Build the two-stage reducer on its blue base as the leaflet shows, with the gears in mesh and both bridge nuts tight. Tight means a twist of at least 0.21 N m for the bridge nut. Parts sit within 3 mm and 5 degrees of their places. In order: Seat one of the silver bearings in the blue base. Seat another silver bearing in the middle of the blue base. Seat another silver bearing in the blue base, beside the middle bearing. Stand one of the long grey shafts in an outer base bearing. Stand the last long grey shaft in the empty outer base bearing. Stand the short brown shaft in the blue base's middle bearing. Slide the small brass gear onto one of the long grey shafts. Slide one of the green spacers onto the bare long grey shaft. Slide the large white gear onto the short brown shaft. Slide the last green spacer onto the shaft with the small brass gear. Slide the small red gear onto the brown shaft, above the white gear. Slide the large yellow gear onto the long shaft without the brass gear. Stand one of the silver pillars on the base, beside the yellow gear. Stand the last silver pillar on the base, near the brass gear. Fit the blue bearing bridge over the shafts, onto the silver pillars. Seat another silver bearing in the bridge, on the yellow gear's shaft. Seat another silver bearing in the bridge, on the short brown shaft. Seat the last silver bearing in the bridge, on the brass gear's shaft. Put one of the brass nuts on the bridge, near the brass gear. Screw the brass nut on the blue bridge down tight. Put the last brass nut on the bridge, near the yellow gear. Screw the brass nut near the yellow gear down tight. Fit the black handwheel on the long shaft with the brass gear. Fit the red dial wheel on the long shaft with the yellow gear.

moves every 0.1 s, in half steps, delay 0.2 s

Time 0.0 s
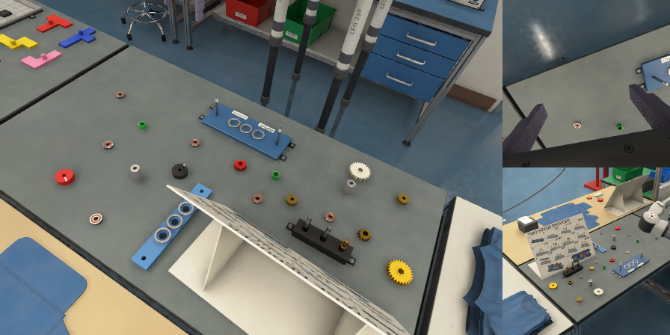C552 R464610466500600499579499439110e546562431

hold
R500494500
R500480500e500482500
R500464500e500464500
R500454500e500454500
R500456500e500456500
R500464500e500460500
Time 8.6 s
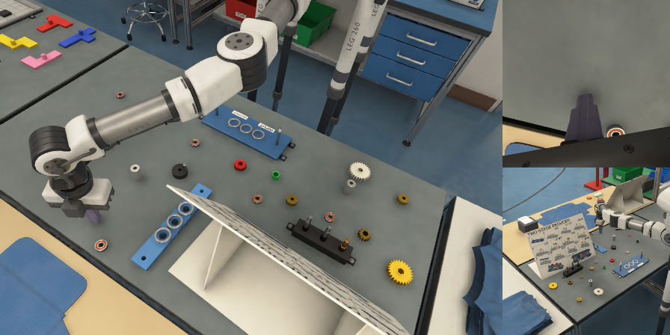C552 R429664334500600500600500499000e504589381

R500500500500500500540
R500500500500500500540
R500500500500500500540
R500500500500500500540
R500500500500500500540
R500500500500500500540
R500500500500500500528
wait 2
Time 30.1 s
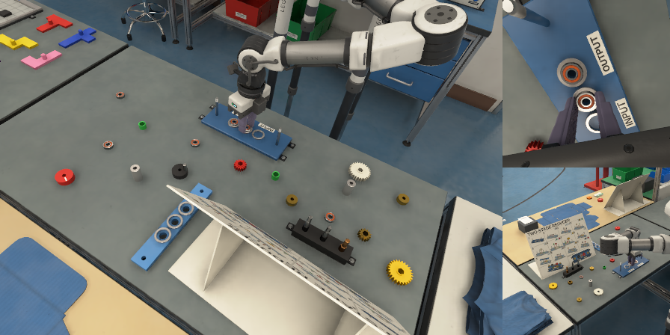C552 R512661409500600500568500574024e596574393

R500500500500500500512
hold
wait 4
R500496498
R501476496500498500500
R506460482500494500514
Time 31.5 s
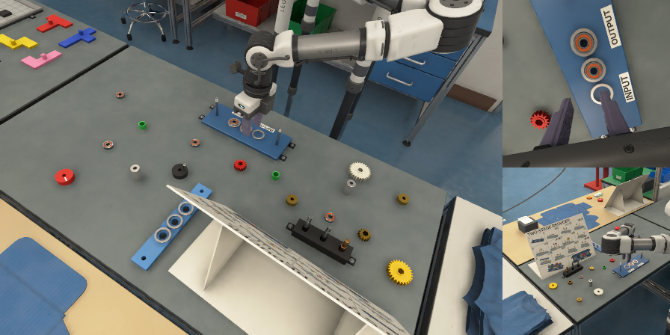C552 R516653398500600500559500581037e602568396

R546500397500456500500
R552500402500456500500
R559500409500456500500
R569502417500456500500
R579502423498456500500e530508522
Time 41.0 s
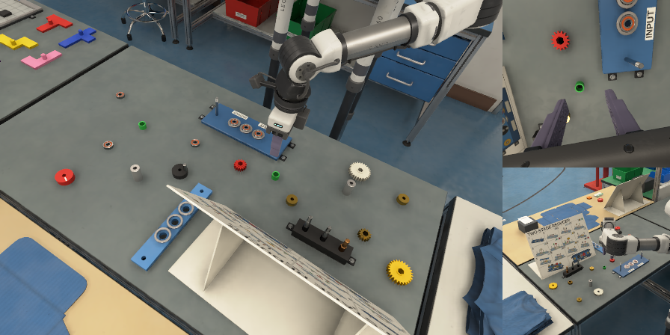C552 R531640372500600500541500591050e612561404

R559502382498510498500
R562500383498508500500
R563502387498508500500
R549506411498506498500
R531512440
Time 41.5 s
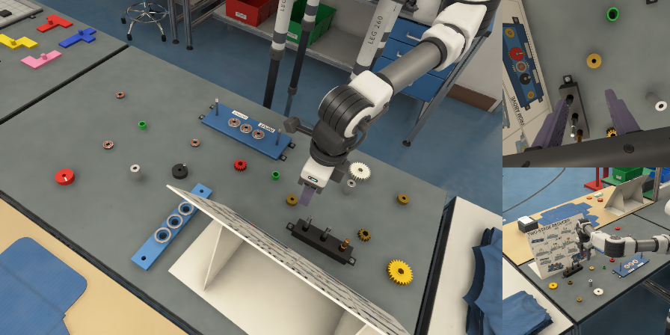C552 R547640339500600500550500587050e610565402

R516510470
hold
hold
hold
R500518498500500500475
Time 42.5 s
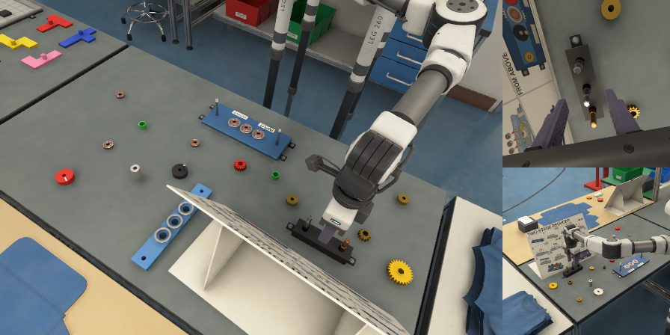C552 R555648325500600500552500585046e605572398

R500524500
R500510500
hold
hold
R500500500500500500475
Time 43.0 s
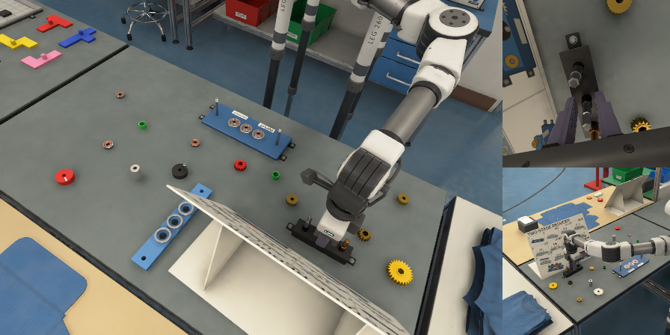C552 R555657325500600500551500586025e605577397

hold
hold
hold
hold
hold
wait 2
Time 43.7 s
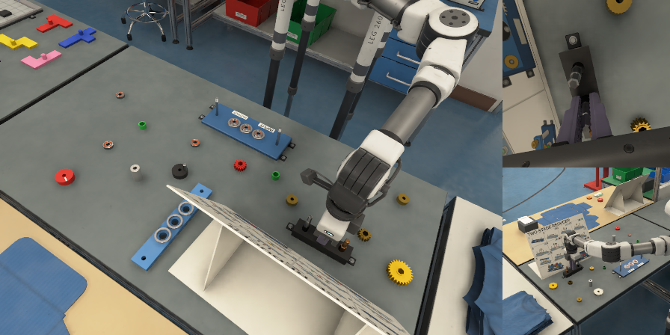C552 R555657325500600500551500586011e605577397

R500474500
R498446502
R491418516
R479406535
R460432567
R444468595e523474519
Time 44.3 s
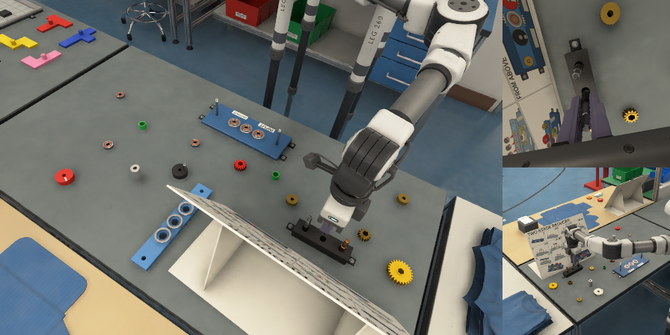C552 R554647327500600500551500586011e606571398

R437492609
R437500611
R435504611
R435508611
R435512611
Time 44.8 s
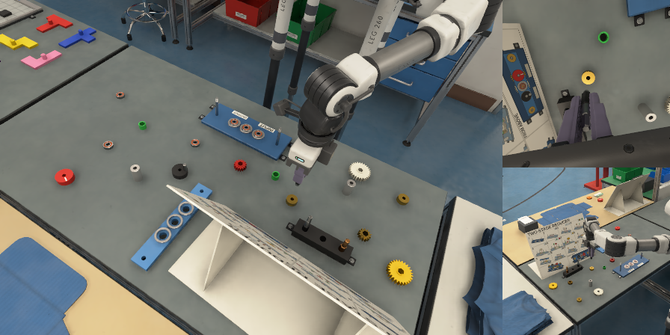C552 R540638351500600499551501586011e612563403

R435514611
R435516611
R435516611502500500500
R437518611
R437518609
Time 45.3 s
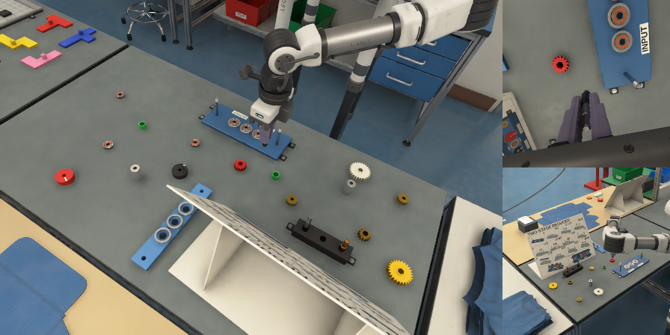C552 R521641384500600499551501586011e608561401

R439518608502500502500e434518464
R443520599e430522465
R462530568e445524474
R481536533
R492524512
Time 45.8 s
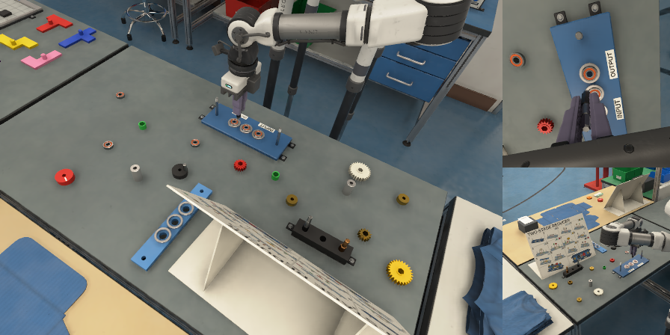C552 R506646409500600500551500586011e590563391

R498508502
hold
hold
R502502498
R502506498
R500508500
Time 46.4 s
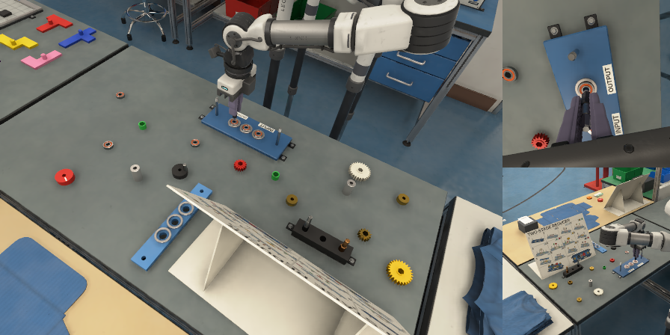C552 R503651414500600500551500586011e586567389

R500508500
R500508498
R500510500
R500510500
R500510500
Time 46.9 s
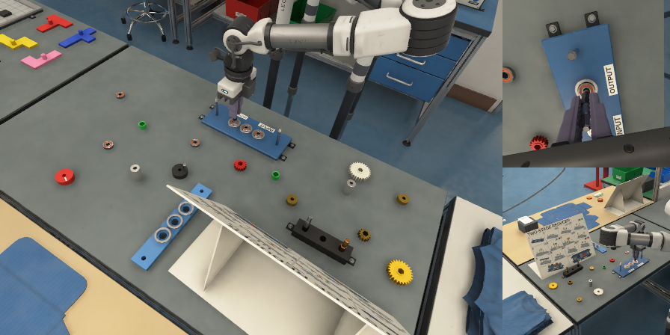C552 R503653413500600500551500586011e586568389

R502514500
R502514500
R502508500
R500500500
hold
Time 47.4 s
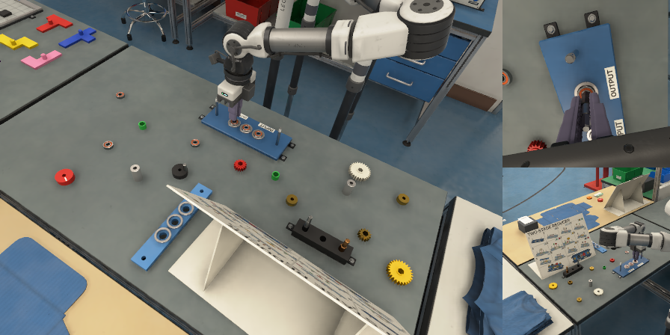C552 R503656414500600500551500586011e585569389

R502500500
hold
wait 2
R502500498500500498512
hold
hold
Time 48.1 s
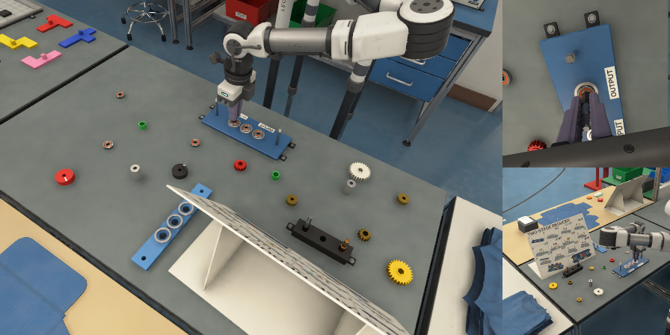C552 R503656414500600500551500586011e586569389

hold
hold
hold
R500488500
R500466500
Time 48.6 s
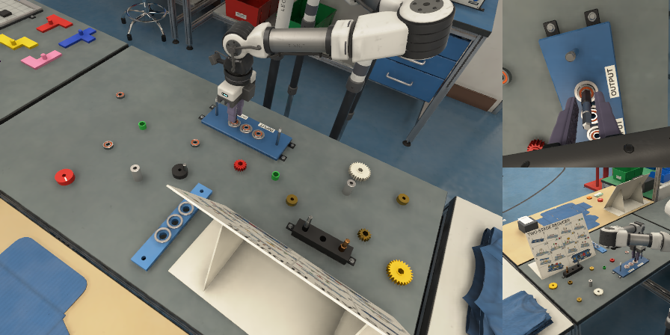C552 R503656413500600500551500586023e585569389

R500436500
R502404498
R508390482500500500527
R522396454
R538422426
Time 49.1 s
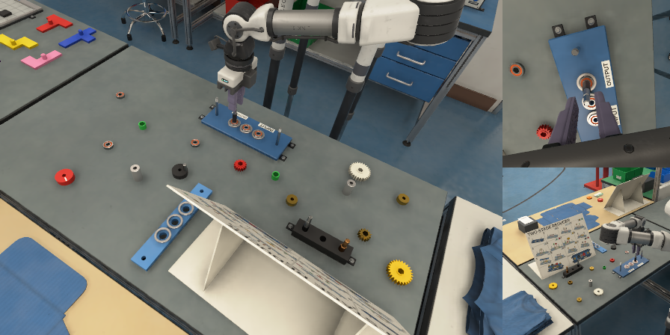C552 R503645413500600500551500586023e588561391

R550460403
R555488389
R558502384
R558510386
R558514386
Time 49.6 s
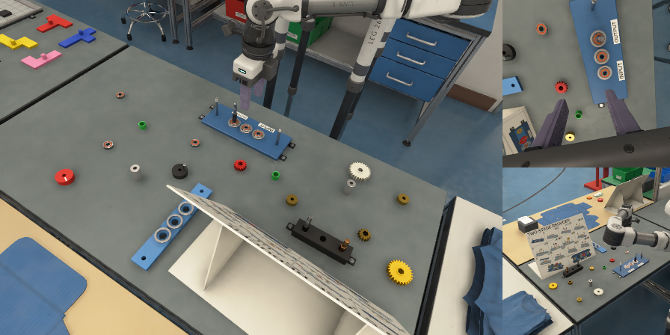C552 R514625393500600500551500586050e603555399

R558518386
R556522387
R557526389
R557528389
R557528389
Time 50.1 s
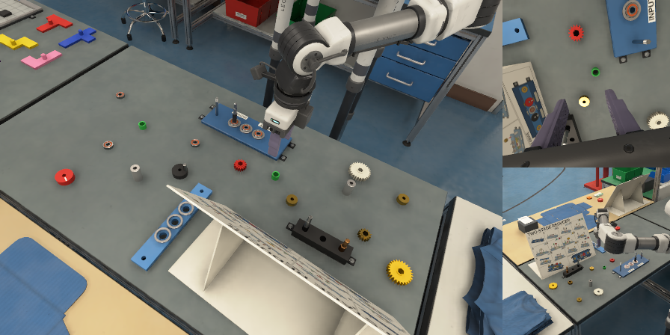C552 R529629362500600501551499586050e609561402

R555528389
R545532410
R527540447
R509536477
R502520491
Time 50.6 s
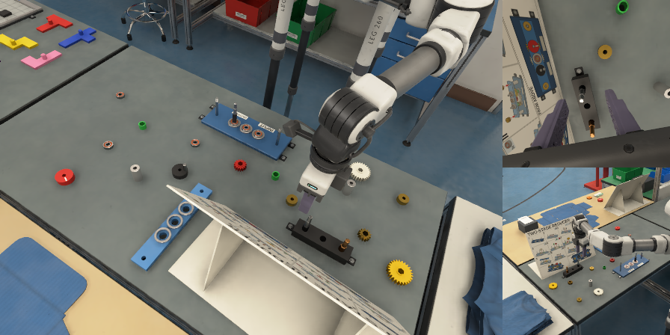C552 R544637334500600501551499586050e606568398

hold
R498500500498500500500
hold
hold
R500518500500500500475
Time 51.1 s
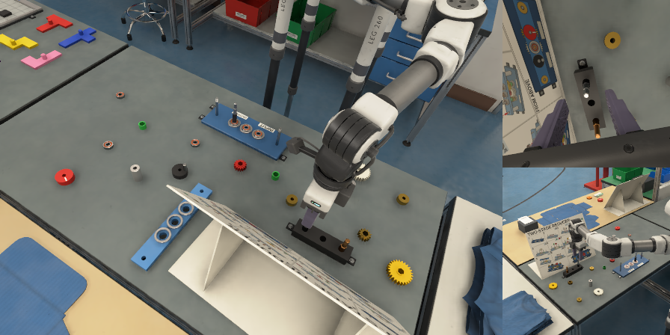C552 R546641331501600501551499586050e605571397

R500538500
R500552500
R500556500
R498550500
R500540500
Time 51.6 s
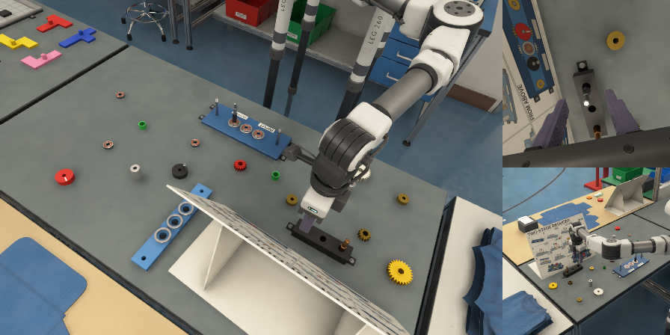C552 R546648331500600500551500586043e604574397

R500524500
R500510500
hold
hold
R500500500500500500475
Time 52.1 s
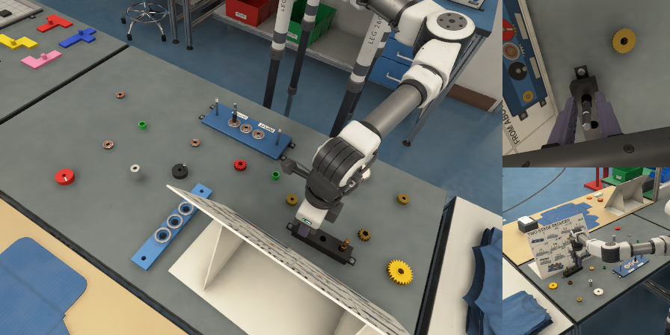C552 R546657331500600500551500586025e604579397

hold
hold
hold
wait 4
R500474500
R499448504
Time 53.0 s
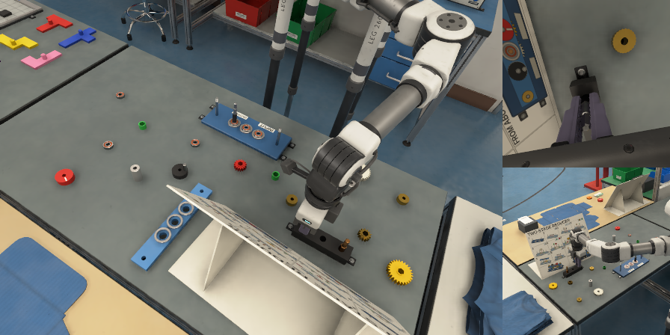C552 R545657331500600500551500586011e604579397

R492428528
R480424558e530458522
R471438589e534468525
R461460609e532472525
R459478618
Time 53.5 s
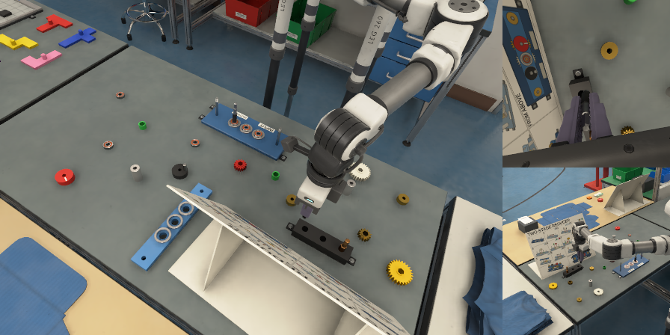C552 R543644337500600499551500586011e607571399

R458490622
R458496622
R458504622
R458514622
R458524620
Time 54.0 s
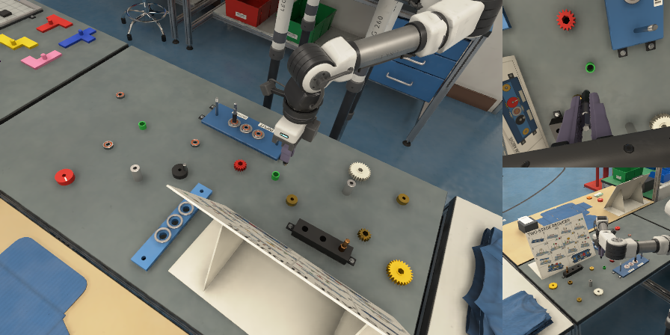C552 R534638365501600499551500586011e614565405

R461534616
R465542606
R475546571
R487544534
R496528511
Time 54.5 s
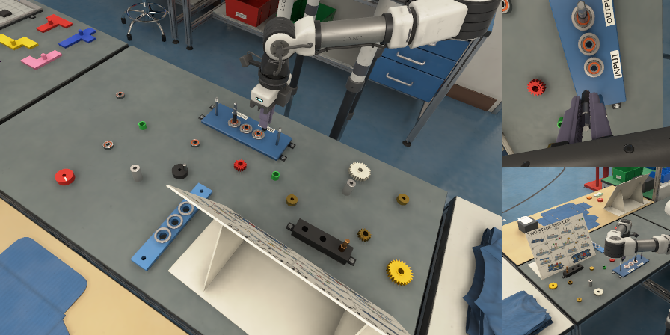C552 R522645399500600499551500586011e610566401

hold
hold
hold
R500500500
R500502500
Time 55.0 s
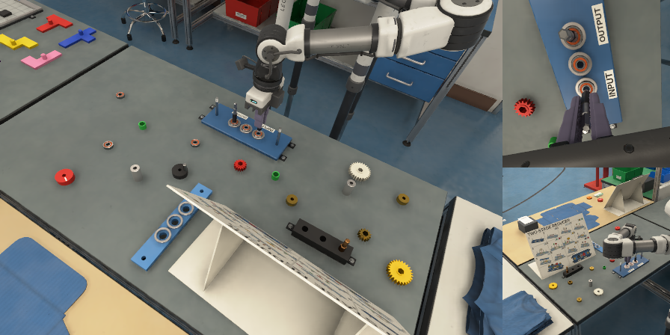C552 R520651404500600500551500586011e607569399

R500506500
R500508500
R500508500
R500508500
R500510500
R500510500
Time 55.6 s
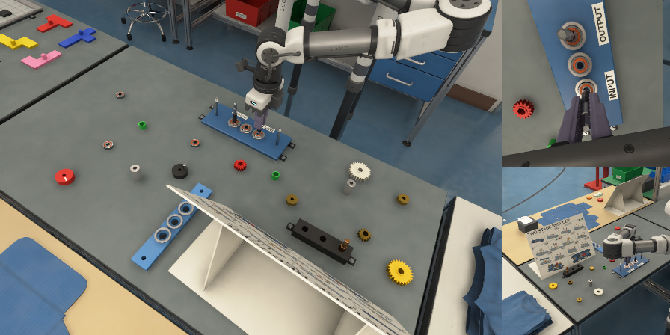C552 R520653404500600500551500586011e607570399

R500510500
R500512500
R500510500
R500506500
R500500500
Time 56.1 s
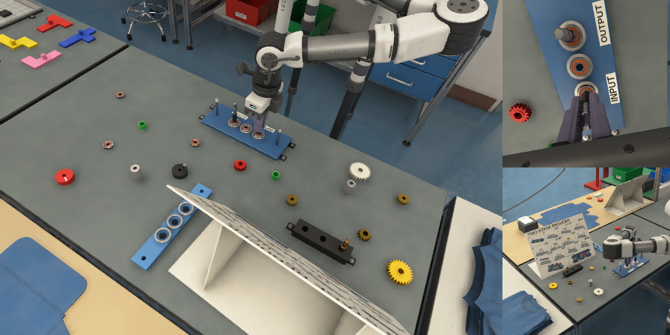C552 R520655404500600500551500586011e607572399

hold
hold
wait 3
R500500500500500500512
hold
hold
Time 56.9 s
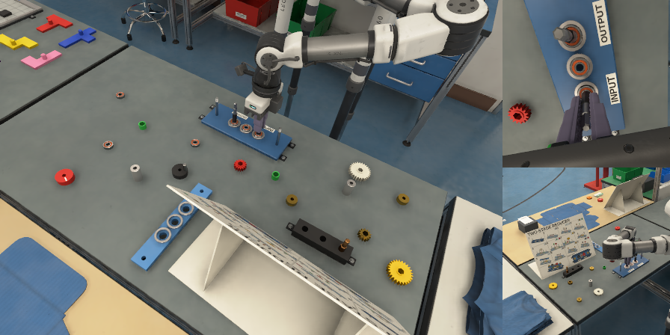C552 R520655404500600500551500586011e607572399

hold
hold
hold
R500488500
R500464500
R502434498
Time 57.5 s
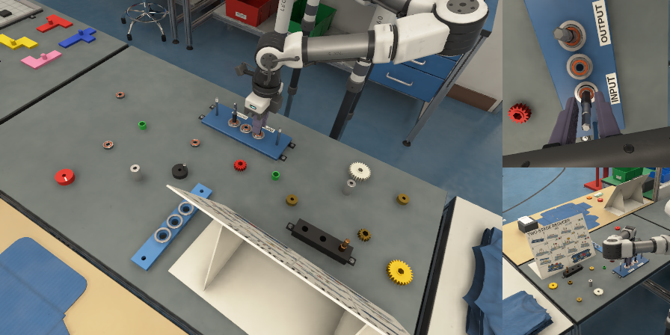C552 R520655404500600500551500586023e607572399

R505404493
R516404472500500500527
R533428437
R547460409
R556484393
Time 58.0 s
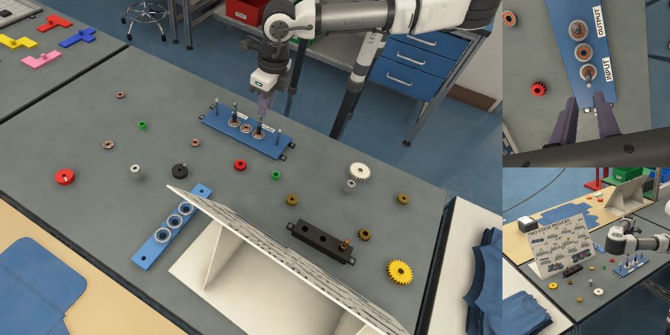C552 R523635399500600499551501586023e610561403

R557498389
R559504388
R559508390
R559508390
R559510388
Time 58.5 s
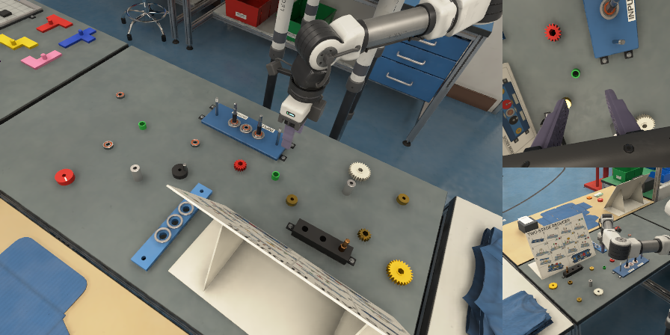C552 R538632371500600500551500586050e618561409

R557512389
R557514389
R557514389
R557514391
R556516393
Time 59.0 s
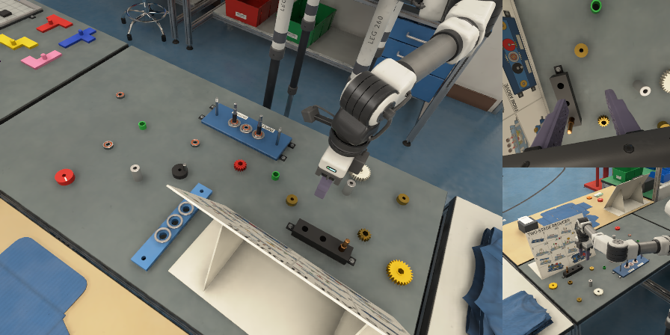C552 R552634344500600501551500586050e616565406

R544524414
R526534451
R510532479
R503518493
hold
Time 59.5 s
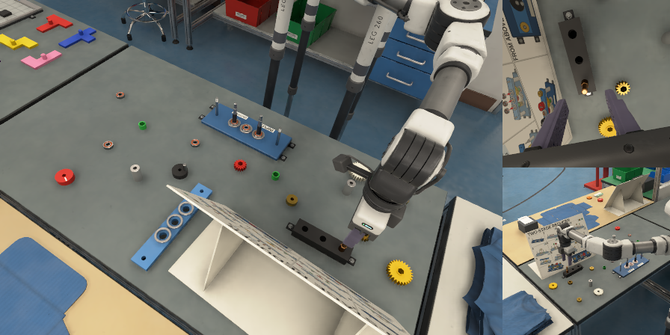C552 R565640321500600501551499586050e607572399

hold
hold
R498518500500500500475
R496536499
R496550499
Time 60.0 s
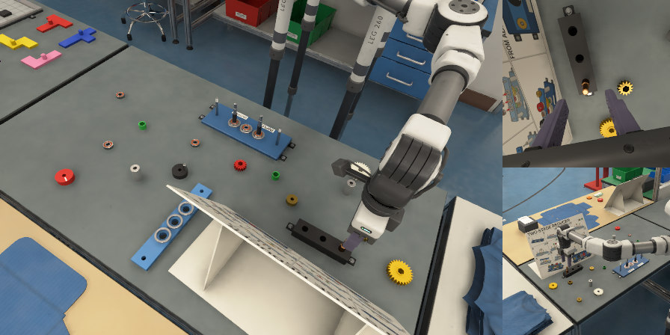C552 R565642320500600500551500586050e607573399

R498554500
R500550502
R500540500
R500524500
R500510500
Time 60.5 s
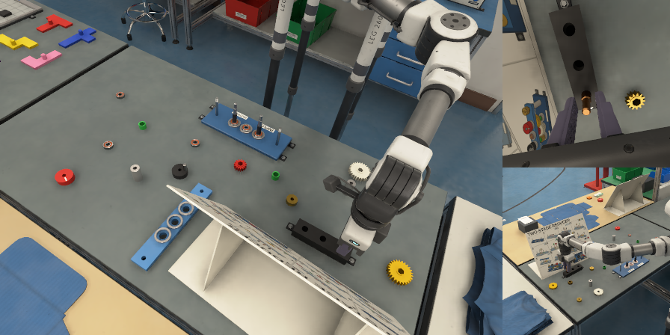C552 R565655320500600500551500586025e606579398

hold
hold
R500500498500500500475
hold
R500500500
hold
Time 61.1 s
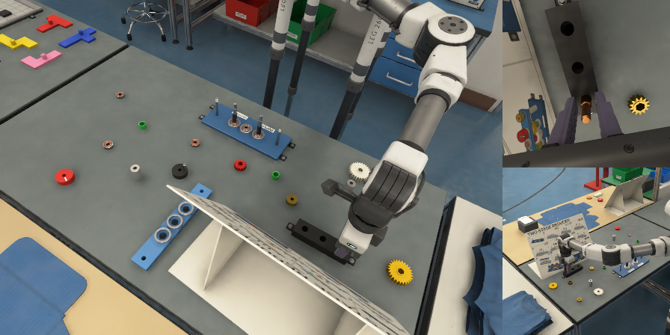C552 R564657320500600500551500586025e605581398

hold
hold
hold
hold
R500476500
R498450502
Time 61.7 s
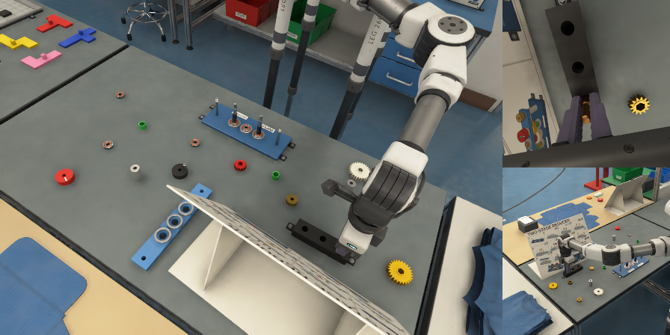C552 R564657320500600500551500586011e605581398

R486426520
R470418542
R453426566e527462520
R441444585e528470522
R435456593
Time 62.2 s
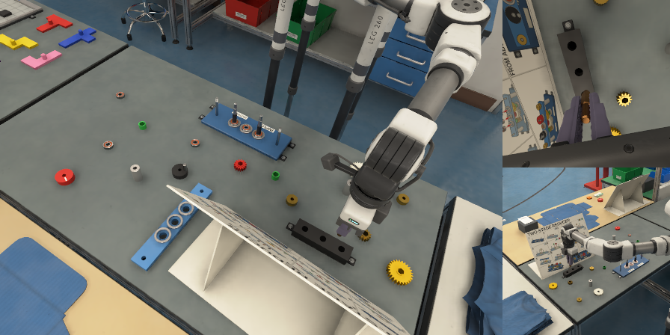C552 R560641326500600500551500586011e609573400

R432464598
R428476600
R429488602
R433494603
R438498606
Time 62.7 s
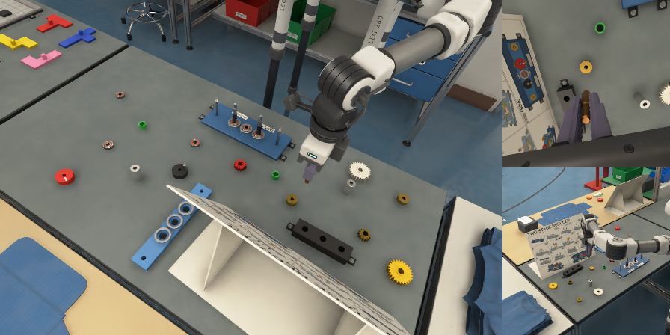C552 R544632349500600499551500586011e614565405

R441500610
R441500612
R443500611
R445504611
R447516610
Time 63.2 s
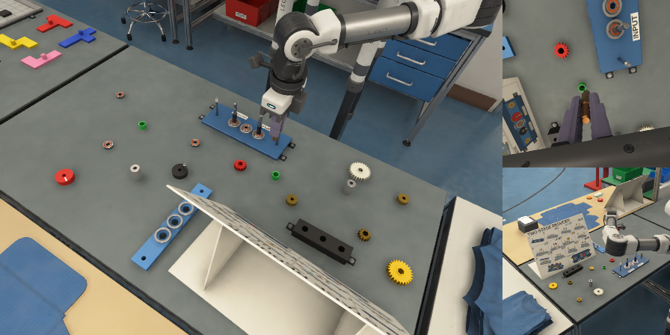C552 R526631380500600499551500586011e612561404

R450532604
R459560581
R472582556
R484576530
R495554513
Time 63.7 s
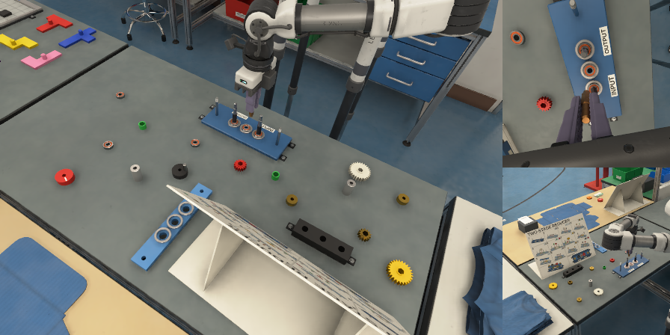C552 R514639405501600499551500586011e601561397

R499528504
hold
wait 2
R500502500
R500504500
R500506498
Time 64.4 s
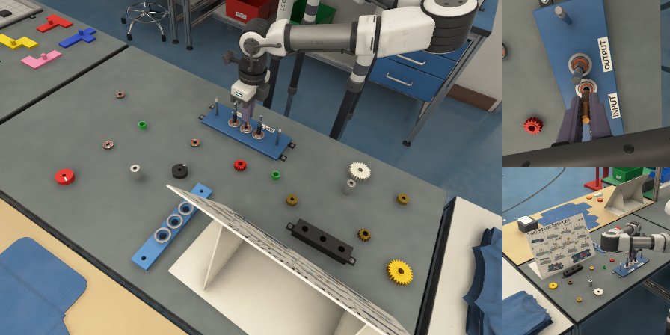C552 R512651409500600500551500586011e597568394

R500508500
R500508500
R500510500
R500510500
R500510500
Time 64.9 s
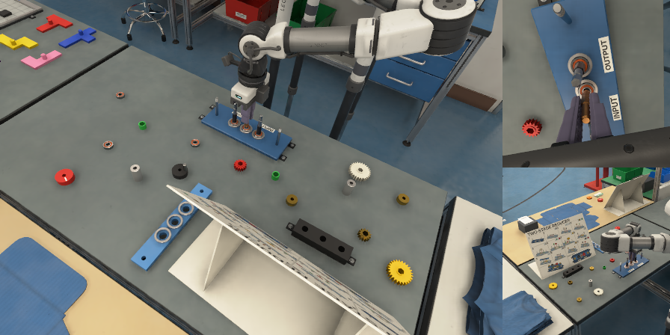C552 R512653409500600500551500586011e597569393

R500510500
R500510500e504512499
R500508500
hold
hold
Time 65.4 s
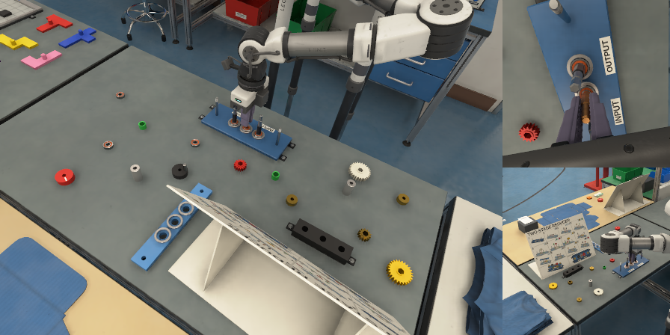C552 R512656409500600500551500586011e597571393

R500500500
hold
hold
hold
R500500500500500500512
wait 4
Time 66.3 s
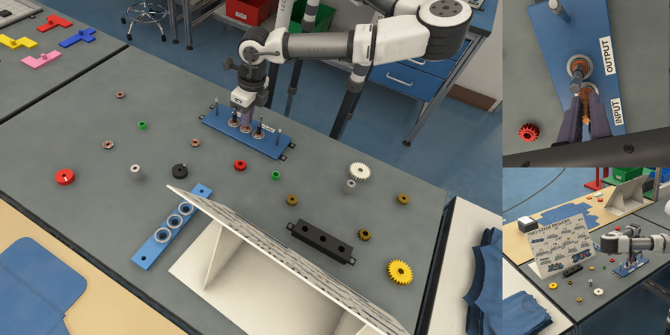C552 R512656409500600500551500586011e597571393

hold
R500492500
R500472500
R502446498
R506412492500498500500
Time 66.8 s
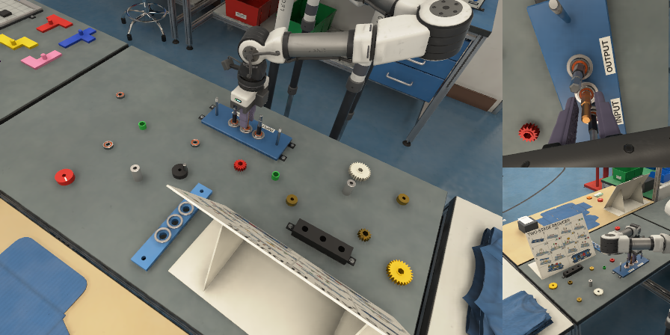C552 R512656409500600500551500586023e597571393

R518400480500498500531
R541414454
R562442429502498500500
R577472413502496500500
R582494408500496500500
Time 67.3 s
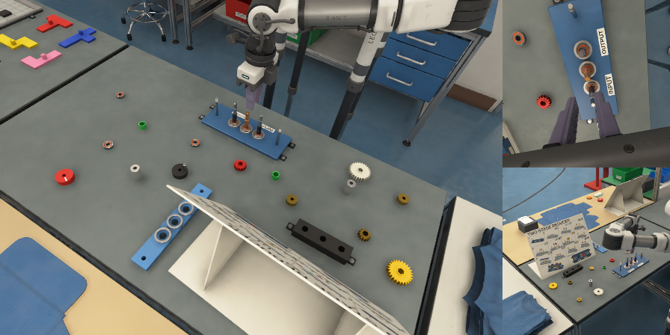C552 R516634404500600499551501586023e605559399

R583506407500496500500e555518543
R583514407500496498500e545522535
R582520408498496498500
R580528408498496498500
R580534410498494500500
